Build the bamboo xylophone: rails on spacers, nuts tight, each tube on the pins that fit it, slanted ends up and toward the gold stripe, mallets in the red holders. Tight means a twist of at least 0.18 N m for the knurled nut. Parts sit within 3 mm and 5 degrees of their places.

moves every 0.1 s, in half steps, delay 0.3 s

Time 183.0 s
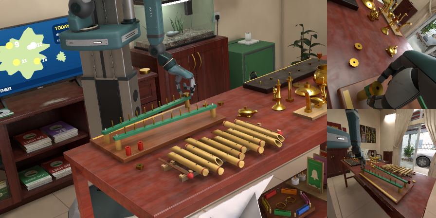C520 R510667740500600500595500469020t511522624i519569626m507544573e474526748

Rt507512499i495488497
Rt510512499i493488497
Rt509506500i495492498
Ri495493498
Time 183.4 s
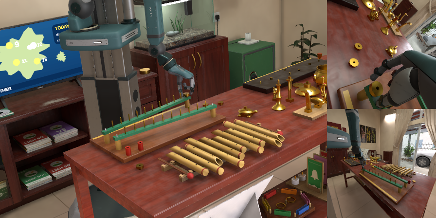C520 R510667740500600500595500469004t499532625i531559625m507544573e474526748

Rt510504499i494494497
Rt511505498i493494497
Rt512506497i493494496
Rt512507497i493493497
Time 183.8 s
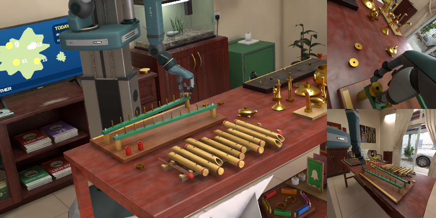C520 R510666740500600500595500469002t502534625i529558626m507544573e474526748

Rt512509497i493492497
Rt511510497i494491497
Rt509511497
Rt504498500i498503500
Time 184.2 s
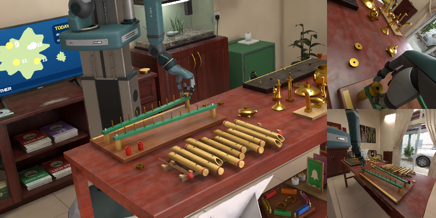C520 R510667740500600500595500469010t509529624i521563625m507544573e474526748

Rt502495500i499506501
Rt501495500
Rt495497500i505504500
Rt487501500i512499500
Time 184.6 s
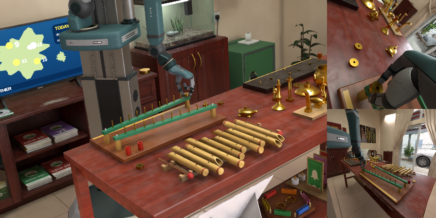C520 R510667740500600500595500469012t516527624i515564625m507544573e474526748

Rt483506500i516495500
Rt485508500i513492500
Rt494509500i505491499
Rt504511499i498489498
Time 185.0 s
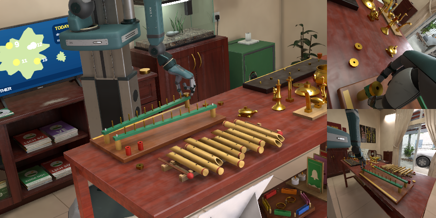C520 R510667740500600500595500469018t508523625i523569626m507544573e474526748

Rt509513499i493488497
Rt510507499
Rt509505499i494493497
Rt509505499i494493497
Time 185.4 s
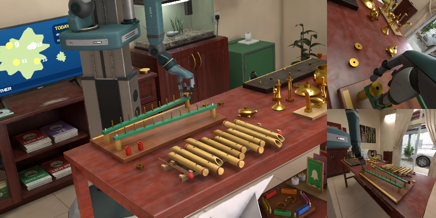C520 R510667740500600500595500469002t500534625i531558625m507544573e474526748

Rt511505499i494493497
Rt511506498i493493497
Rt513507498i493493497
Rt513509497i493492496
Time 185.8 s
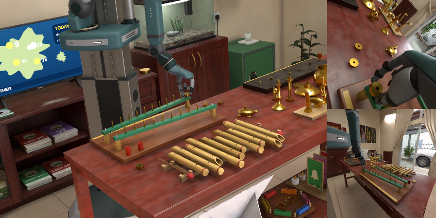C520 R510667740500600500595500469005t503532624i527559625m507544573e474526748

Rt512510497i494491497
Rt510511497
Rt505499500i497502500
Rt504496500i499504500
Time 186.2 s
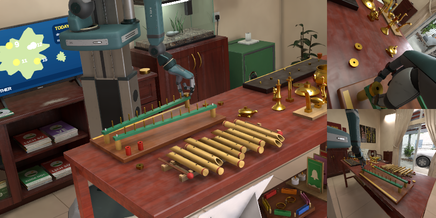C520 R510667740500600500595500469011t510528624i519564626m507544573e474526748

Rt503495500i499505500
Rt498496500i502504500
Rt490499500i509501500
Rt484504500i515496500
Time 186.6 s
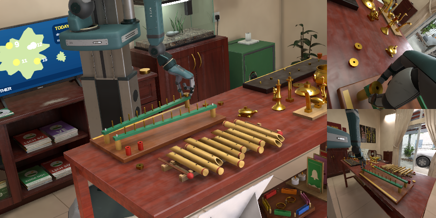C520 R510667740500600500595500469016t516525624i515567626m507544573e474526748

Rt484508500i516492500
Rt491509499i509492499
Rt500511499i500490498
Rt508512499i494488497
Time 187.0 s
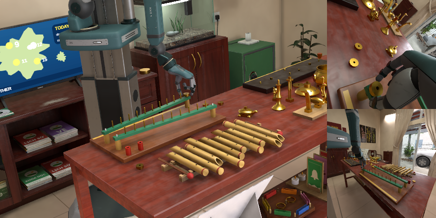C520 R510667740500600500595500469017t504524625i527567626m507544573e474526748

Rt509511499i493488497
Rt509506500i494492498
Rt510505500i494493498
Rt510505499i493494497
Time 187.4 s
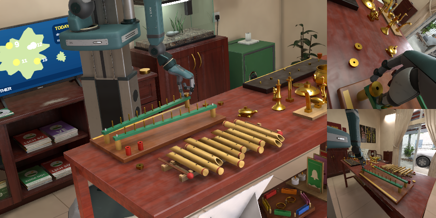C520 R510667740500600500595500469001t501534624i531558625m507544573e474526748

Rt511506498i493493497
Rt512507497i493493496
Rt512508497i493492496
Rt512509497i494491497
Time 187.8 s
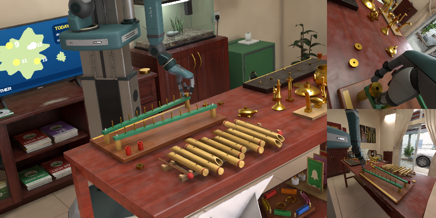C520 R510666740500600500595500469006t504531625i526560626m507544573e474526748

Ri496490497
Rt508511497
Rt503497500i498503500
Rt502494500i498506500
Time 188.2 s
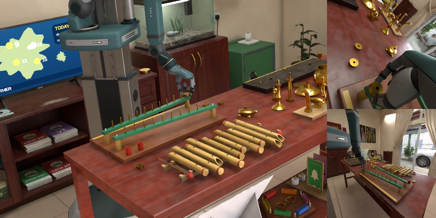C520 R510667740500600500595500469011t513528624i518564625m507544573e474526748

Rt500494500i500506500
R500500500t493497500i506503500
Rt486502500i513498500
Rt483507500i516493500
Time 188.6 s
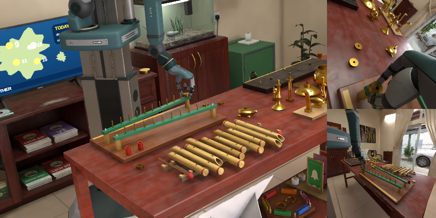C520 R510667740500600500595500469017t517524624i515567625m507544573e474526748

Rt487509500i512492500
Rt496510500i503491500
Rt505511499i496489498
Rt510512499i493488497
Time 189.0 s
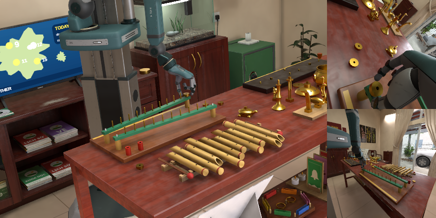C520 R510667740500600500595500469014t501526625i530565626m507544573e474526748

Rt510506500i495492498
Rt509505500i495493498
Rt509505499i494494497
Rt510505498i493494496
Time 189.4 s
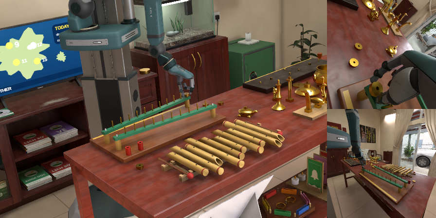C520 R510667740500600500595500469001t501535624i530557625m507544573e474526748

Rt512506497i493494496
Rt512507498i493493497
Rt512508497i493492497
Rt511510497i494491497
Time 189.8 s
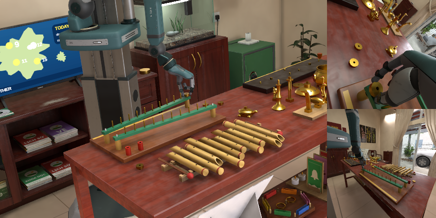C520 R510667740500600500595500469006t504531624i525560625m507544573e474526748

Rt510511497
Rt505498500i498503500
Rt503496500i499506501
Rt501495499i499506500
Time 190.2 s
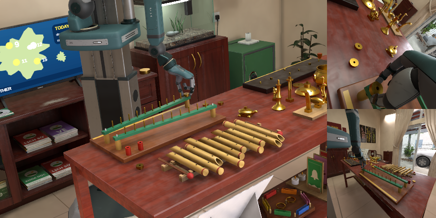C520 R510667740500600500595500469011t513527624i516563625m507544573e474526748

Rt496496500i503504500
Rt488500500i510500500
Rt483505500i516495500
Rt484508500i515492500
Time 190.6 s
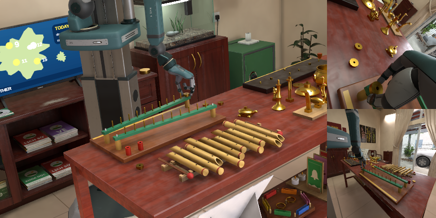C520 R510667740500600500595500469018t517523624i515569626m507544573e474526748

Rt492509500i507491499
Rt502511500i498490499
Rt509513499i493488497
Rt511508500
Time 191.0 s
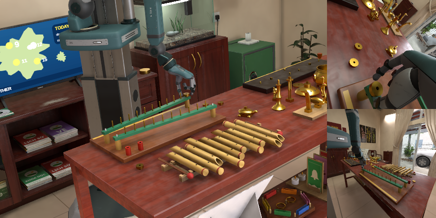C520 R510667740500600500595500469012t498527624i532564626m507544573e474526748

Ri495493498
Rt510505499i495493497
Rt510505498i494493497
Rt511506498i493493497
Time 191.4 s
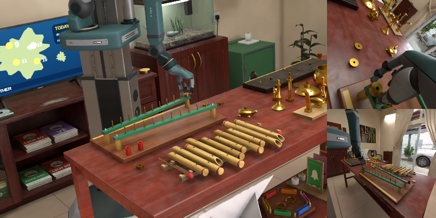C520 R510667740500600500595500469002t501534625i530558625m507544573e474526748

Rt512507498i492493497
Rt513508498i493493497
R498500500t513510497i494491497
Rt511511497i496490497
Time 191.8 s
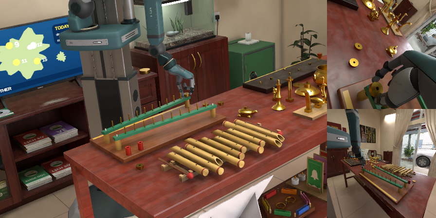C520 R510667740500600500595500469007t505530624i525561626m507544573e474526748

Rt507499500i497502500
Rt504497500i498504500
Rt503495500i499506500
Rt500496500i501504500
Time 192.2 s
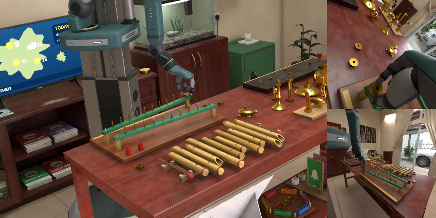C520 R510667740500600500595500469012t513527624i515564626m507544573e474526748

Rt492498500i508501500
Rt485503500i514497500
Rt483508500i516493500
Rt489509499i510492499
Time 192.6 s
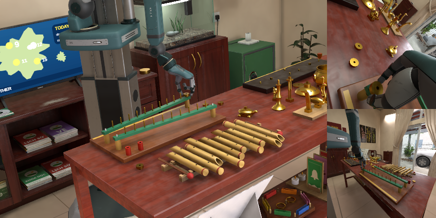C520 R510667740500600500595500469019t516522625i515570626m507544573e474526748

Rt498510499i502490499
Rt506511499i495489498
Rt509512499i493488497
Rt509506500i494492498
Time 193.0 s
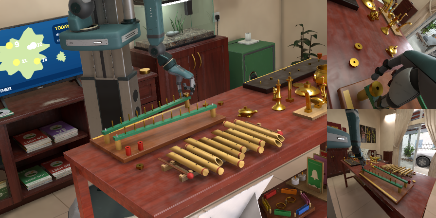C520 R510667740500600500595500469008t498530624i532562626m507544573e474526748

Rt510505499
Rt511505499i494493497
Rt511506498i493493496
Rt511507498i492493496
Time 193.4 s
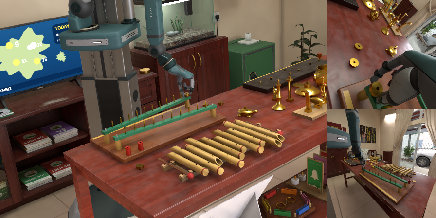C520 R510667740500600500595500469003t501534624i529559626m507544573e474526748

Rt512508497i493492496
Rt512509497i494491497
Rt510510497i495490497
Rt508511497
